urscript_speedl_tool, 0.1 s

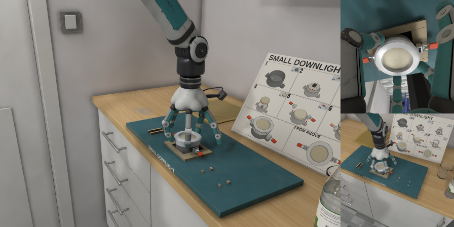R 57 365 789, 0 100 0, -65 0 -76, 79, tips 0 -46 146, 90 -29 145, 27 39 146, -28 39 147, -92 -30 145. Camera 426, 0 35 94, 100 -1 0

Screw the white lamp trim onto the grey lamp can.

speedl(in_tool([0.000, 0.000, 0.000, 0.00, 0.00, 0.00]), a=5)
rq_move(114)
set_thumb([0.000, -0.033, 0.000])
set_index([0.074, -0.027, -0.035])
set_middle([0.022, 0.023, 0.000])
set_ring([-0.012, 0.023, 0.006])
set_little([-0.076, -0.022, -0.042])
